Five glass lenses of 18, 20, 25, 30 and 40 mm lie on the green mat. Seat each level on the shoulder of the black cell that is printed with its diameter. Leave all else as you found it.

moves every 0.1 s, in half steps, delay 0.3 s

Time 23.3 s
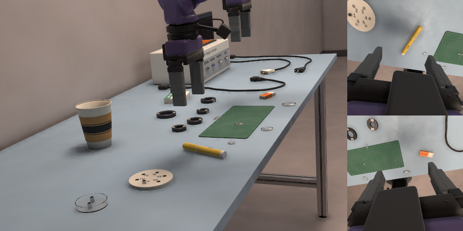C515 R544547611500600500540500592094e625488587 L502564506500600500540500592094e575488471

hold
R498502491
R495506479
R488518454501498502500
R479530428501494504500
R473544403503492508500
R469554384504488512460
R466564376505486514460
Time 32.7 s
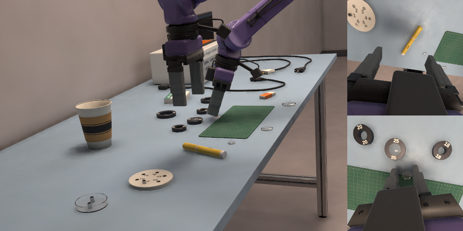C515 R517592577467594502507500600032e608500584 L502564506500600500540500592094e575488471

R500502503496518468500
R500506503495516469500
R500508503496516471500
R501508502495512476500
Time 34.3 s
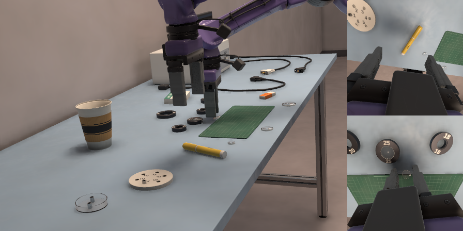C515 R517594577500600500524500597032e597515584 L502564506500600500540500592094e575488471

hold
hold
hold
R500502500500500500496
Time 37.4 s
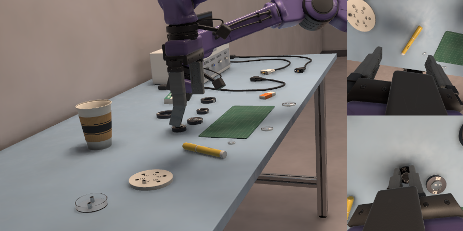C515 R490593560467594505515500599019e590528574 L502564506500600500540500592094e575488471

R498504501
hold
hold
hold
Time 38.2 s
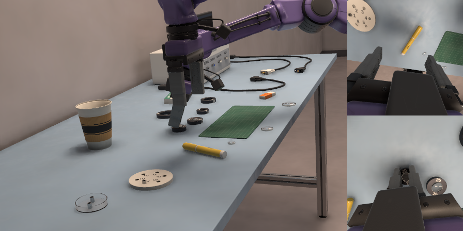C515 R490593560467594505515500599020e590530573 L502564506500600500540500592094e575488471

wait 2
R503488498 L493498483
R510476490500500500503 L484494462
R524460472500498500500 L471490434
R541454448500496497500 L466488416
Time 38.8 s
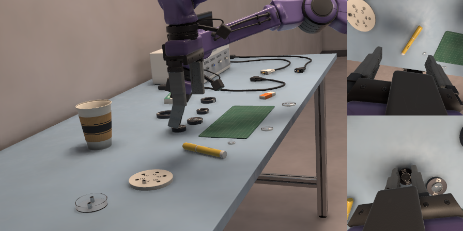C515 R490593560467594505515500599027e590530573 L502564506500600500540500592094e575488471

R559458425499494496500e528434497 L466488416
R574466408500494493500e529438496 L469490428
R583480400498494491500e527448500 L479494451
R586490394498494491500e524454489 L487496472
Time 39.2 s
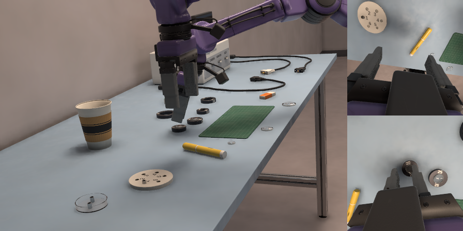C515 R495587554467594505514500599030e593521572 L497562494500600500540500592094e573488465

R586502394498492491500e521464487 L495498486
R585512396498492491500e513476483
R578524403498494491500e504494492
R566534417498494491500e498504491
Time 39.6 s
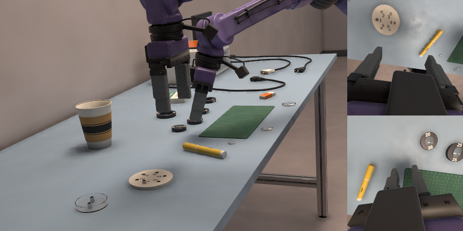C515 R506585540471596503511500599030e596514572 L494561488500600500540500592094e572489463

R548538440e492512496
R530536463e492514499
R516526481e491514504
R507516492e492514509
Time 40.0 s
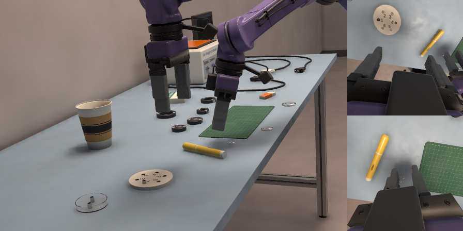C515 R519589523475597502507500600030e598512570 L494561487500600500540500592094e572489462

R503508498
hold
hold
hold
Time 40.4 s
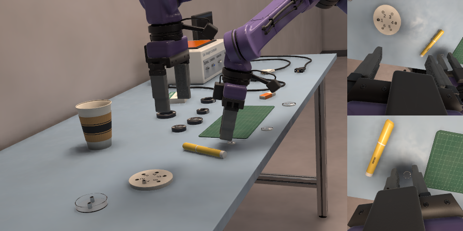C515 R521593521476597502507500600030e596514571 L494561487500600500540500592094e572489462

R501508502
R501516504
R501518504
R501514502
hold
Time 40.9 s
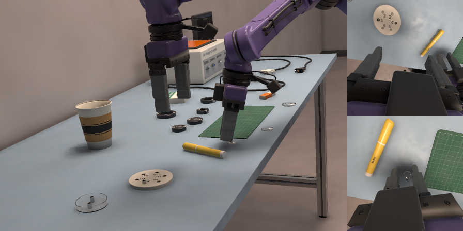C515 R521594521476597502507500600030e596514571 L494561487500600500540500592094e572489462

hold
R500500500
R500500500500500500496
hold
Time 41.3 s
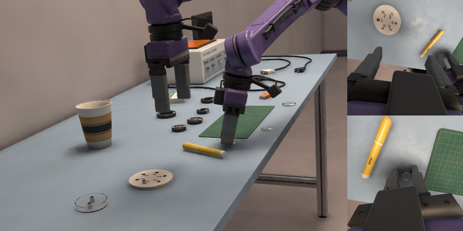C515 R521595521476597501507500600030e596515571 L494561487500600500540500592094e572489462

R500500500500500500495
hold
R500500500500500500478
hold
hold
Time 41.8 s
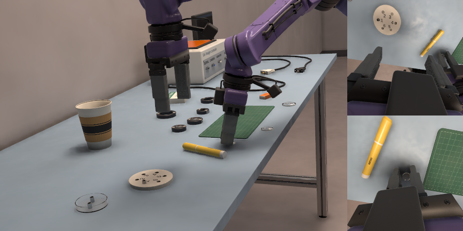C515 R521595521476597501507500600022e596515571 L494561487500600500540500592094e572489462

hold
R499488506
R497476517
R493464545
R487460574
R483462605e512484571
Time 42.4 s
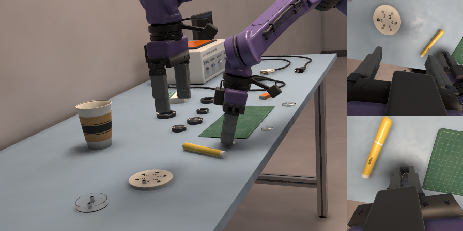C515 R521595522476597502507500600017e596514571 L494561487500600500540500592094e572489462

R480468624e515490581
R478476635e516496585
R479484640e516504583
R477490641e515508578
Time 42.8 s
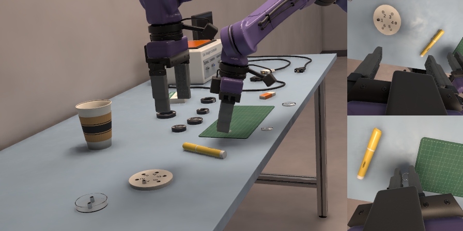C515 R519589533475597501507500600017e598512581 L494561487500600500540500592094e572489462

R477494641e515514574
R475498642e514518569
R475502642e513524565
R477508641e511528562
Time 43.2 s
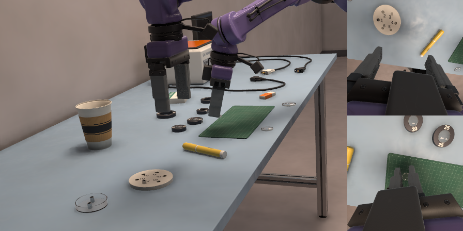C515 R515586555476597501507501600017e601512594 L494561487500600500540500592094e572489462

R478514638e509534556
R480520629e506536548
R483524615
R486526585
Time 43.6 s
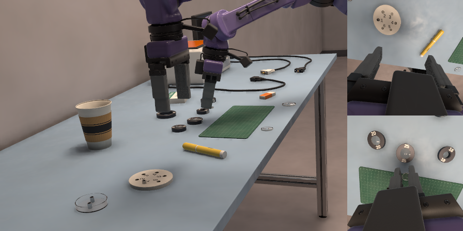C515 R512586578476597501507501600017e603517604 L494561487500600500540500592094e572489462

R490526557
R494520529
R498514514
hold
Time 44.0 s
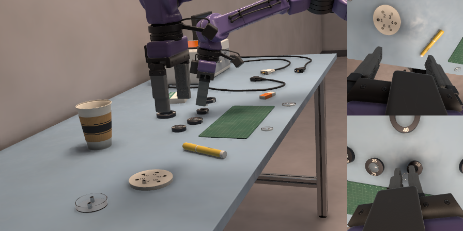C515 R509590596476597501507501600017e603522609 L494561488500600500540500592094e572489462

hold
hold
hold
R497502500
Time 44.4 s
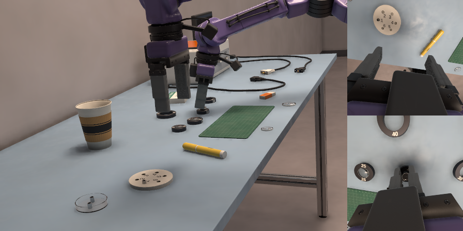C515 R508593598476597501507500600017e603523610 L494561488500600500540500592094e572489462

R494504499
R494506499
R497506500
hold
R500504500
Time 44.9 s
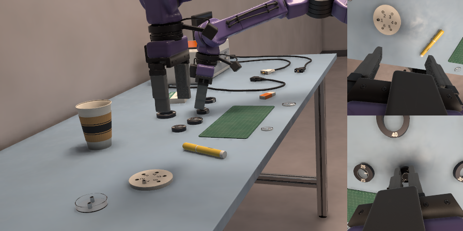C515 R508593598476597501507500600017e603524609 L494561487500600500540500592094e572489462

R500504500
hold
hold
R500502500500500500510
R500502500500500500508
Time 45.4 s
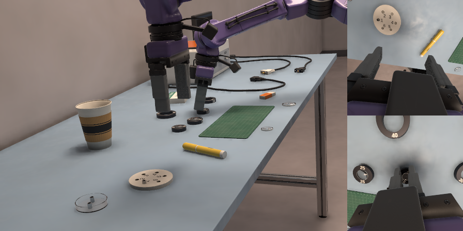C515 R508594598476597502507500600017e602524609 L494561487500600500540500592094e572489462

hold
hold
R502500499
R504490495
R509478486500500500517
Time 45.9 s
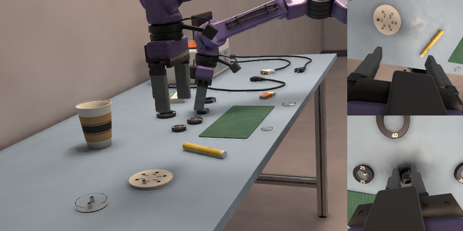C515 R508594598476597502507500600025e602524609 L494561487500600500540500592094e572489462

R524462462
R543456436
R560460409e534440495
R572468392e534438490
R579476382e533442483
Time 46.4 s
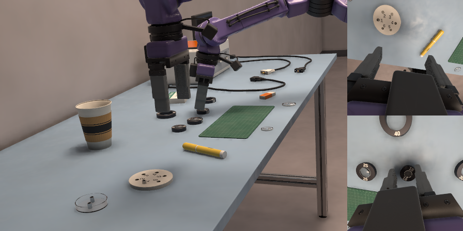C515 R509591596476597502507500600042e603521609 L494561488500600500540500592094e572489462

R583486377e528442474
R584494374e524446465
R585500373e518450457
R584508374e513456451
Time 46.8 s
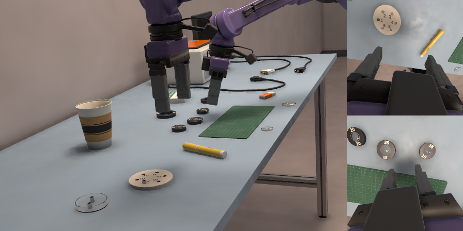C515 R521585578475597502507500600042e610509607 L494561488500600500540500592094e572489462

R583514377e510462446
R576524387e504470445
R567530401e498478447
R548534427
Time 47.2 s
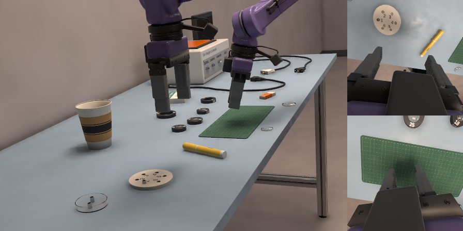C515 R534585558475597502507500600042e613501599 L494561487500600500540500592094e572489462

R532532452
R517524475
R509518488
hold
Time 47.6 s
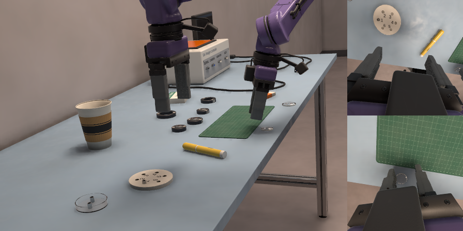C515 R544590543475597502507500600042e612498591 L494561487500600500540500592094e572489462

hold
hold
hold
R501506502
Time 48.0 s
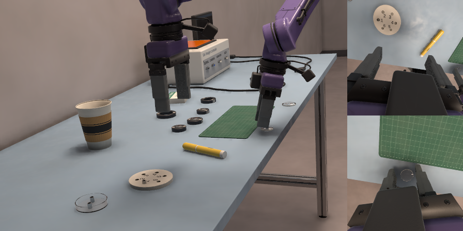C515 R545593541476597502507500600042e612499590 L494561487500600500540500592094e572489462

R501512502
R501514502
R501512502
hold
hold
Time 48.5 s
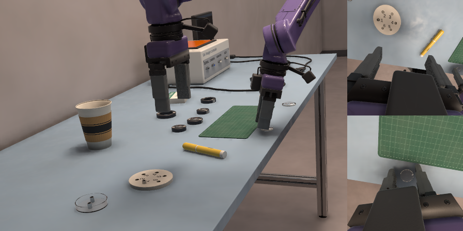C515 R545594541476597502507500600042e611499590 L494561487500600500540500592094e572489462

R500502500
R500500500500500500496
hold
R500500500
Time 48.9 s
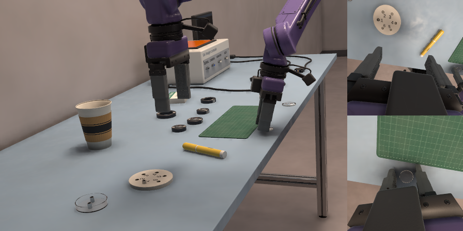C515 R545595541476597502507500600042e611499590 L494561487500600500540500592094e572489462

hold
R500500500500500500496
hold
R500500500500500500466
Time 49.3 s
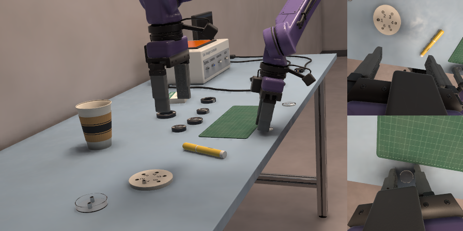C515 R545595541476597502507500600038e611499590 L494561487500600500540500592094e572489462

hold
hold
hold
R498488507
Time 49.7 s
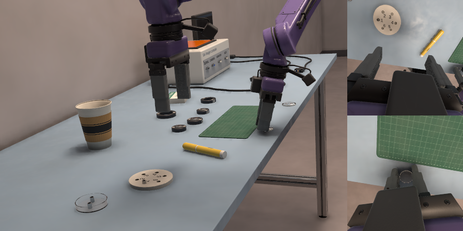C515 R545595541476597502507500600029e611499590 L494561487500600500540500592094e572489462

R494478519
R484466546
R474462576
R462464607e522514573
R456468626e519524580
R452478637e518530581
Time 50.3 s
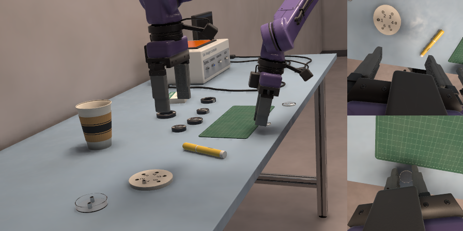C515 R543591546475597502507500600029e613499594 L494561487500600500540500592094e572489462

R451484643e516534573
R451488643e513536565 L500500500
R449492644e510540557
R449496644e505542551
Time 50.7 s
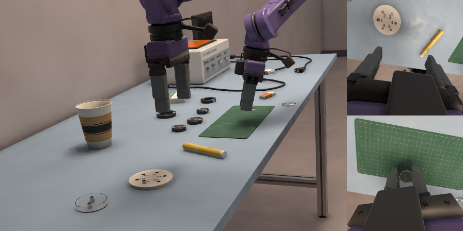C515 R536587567476597501507501600029e616503607 L494561488500600500540500592094e572488462

R449498644e500544544
R452502644e497546540
R451506643e489550533
R451510643e483554527
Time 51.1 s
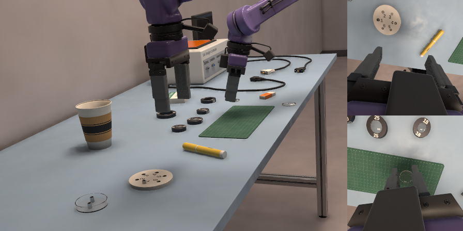C515 R529586587476597501507501600029e618508614 L494561488500600500540500592094e572489462

R450514641
R454520630
R460524614
R470526584
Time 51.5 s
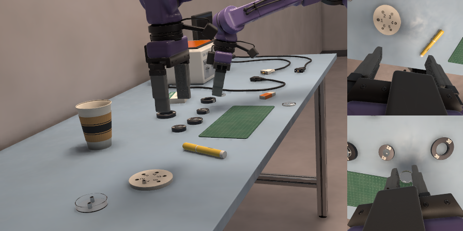C515 R521586610476597501507501600029e617516620 L494561488500600500540500592094e572489462

R480524557
R487520529
R492514513
hold
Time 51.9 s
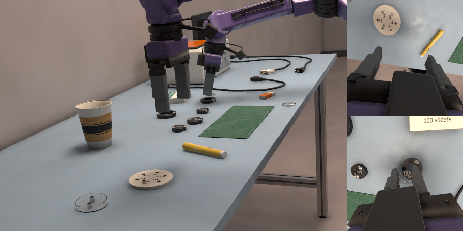C515 R515591629476597501507501600029e611526621 L494561488500600500540500592094e572489462

hold
hold
hold
R497500500
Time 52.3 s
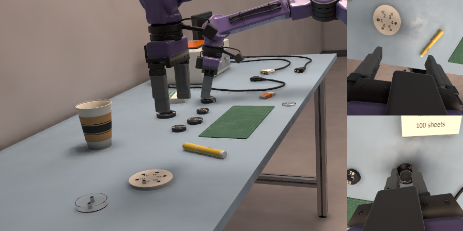C515 R514593631476597502507500600029e610527621 L494561488500600500540500592094e572489462

R494502499
R494504499
R497506500
hold
R500506500
hold
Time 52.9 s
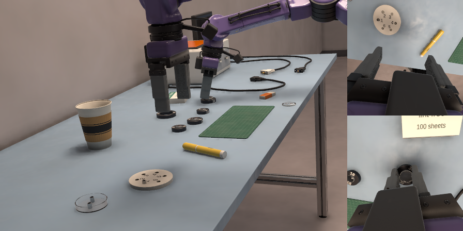C515 R514593631476597502507500600029e610528621 L494561488500600500540500592094e572489462

hold
hold
R500502500500500500510
R500502500500500500508
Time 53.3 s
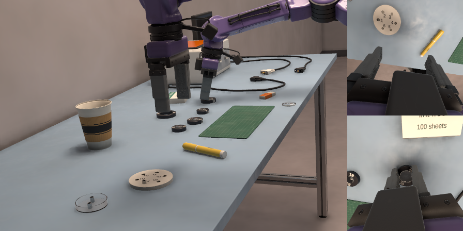C515 R513594631476597502507500600029e609528621 L494561487500600500540500592094e572489462

hold
hold
R503494498
R508484494
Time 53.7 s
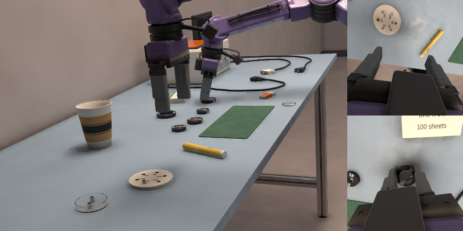C515 R513594631476597502507500600037e609528621 L494561488500600500540500592094e572489462

R524468485500500503515
R549456469500500507500e566450533
R579454452501500512500e596438546
R603460437502500516500
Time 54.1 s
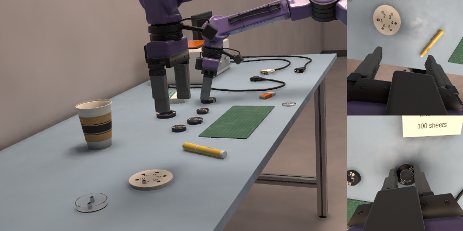C515 R514592630476597502507500600052e611526621 L494561488500600500540500592094e572489462

R617470426500500517500
R622478420499500518500e630454538
R626488418499498518500e628468532
R626494418500498517500e623482529
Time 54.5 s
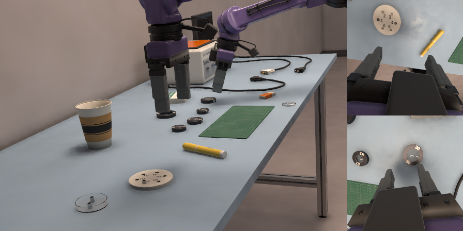C515 R528585622468595503507499600052e628516628 L494561488500600500540500592094e572489462

R626502418500498517500e617494523
R626508418500500517500e611504520
R621518421500500517500e601518520
R609526429501500514500e586540526
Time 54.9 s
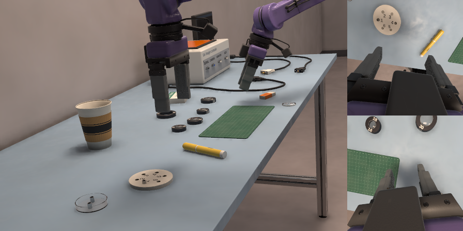C515 R548584609458590503507500600052e648512633 L494561488500600500540500592094e572489462

R587530443499500513500e565558531
R560532461e537564530
R533528478501500504500e515552524
R514522489e502530513
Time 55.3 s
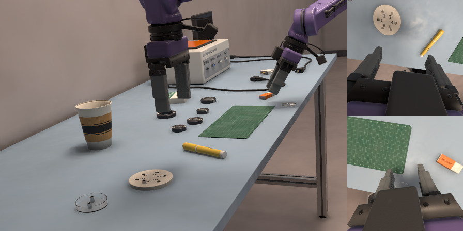C515 R566587597449586503507500600052e663517637 L494561487500600500540500592094e572489462

hold
R502506499500500500500
hold
hold
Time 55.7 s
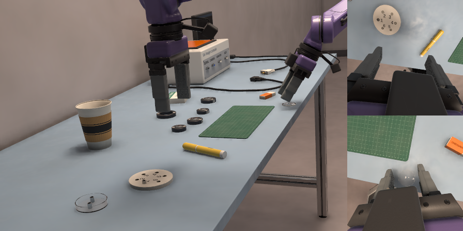C515 R570591594447585504507500600052e665523640 L494561488500600500540500592094e572489462

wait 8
R500494500500496500500
R500492497500490500500
R502490496500482500500
R504494495500476500500
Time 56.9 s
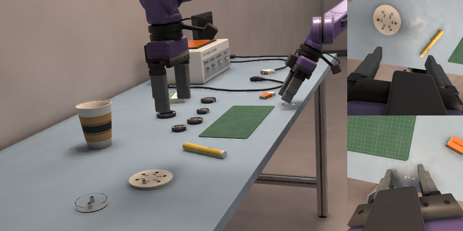C515 R570591594447585504507500600052e665524640 L494561488500600500540500592094e572489462

R503500498500476500500
R504504499500480500500
R503508500500486500500
R502508499
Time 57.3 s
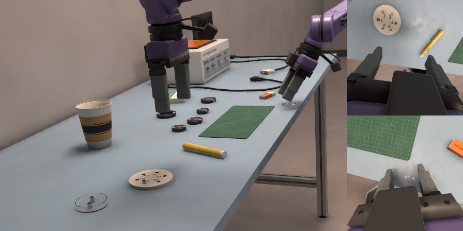C515 R571590593447585499497500600052e668527641 L494561488500600500540500592094e572489462

hold
hold
hold
hold
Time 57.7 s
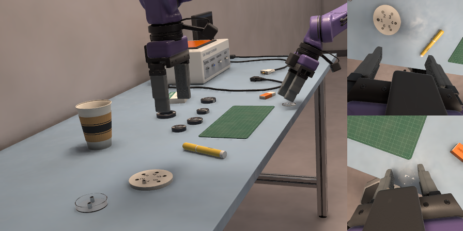C515 R571591593448585494489500599052e669529642 L494561488500600500540500592094e572489462

R500508500
R502516499
R502518499
R501514502
hold
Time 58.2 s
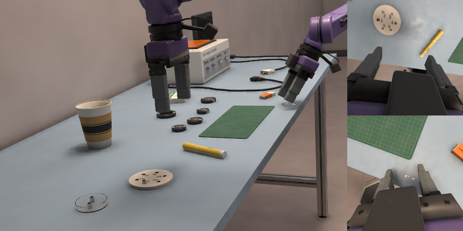C515 R571592593448585494489500599052e669529642 L494561488500600500540500592094e572489462

hold
R500500500
R500500500500500500496
hold
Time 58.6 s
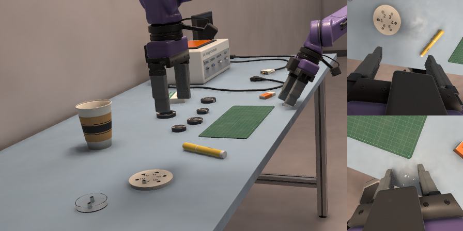C515 R571594593448585494489500599052e668530642 L494561488500600500540500592094e572489462

R500500500500500500496
hold
R500500500500500500460
R500500500500500500460
R500500500500500500490
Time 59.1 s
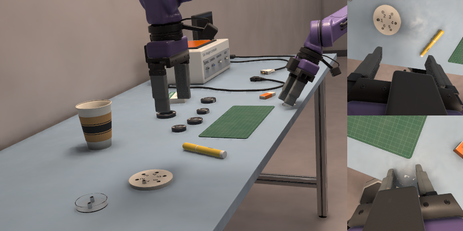C515 R571594593448585494489500599044e668530642 L494561488500600500540500592094e572489462

R500500500500500500490
R500500500500500500490
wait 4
R494488499
R483478500
R454466502500502500500
R424462504
R393464507500504500500e405432473
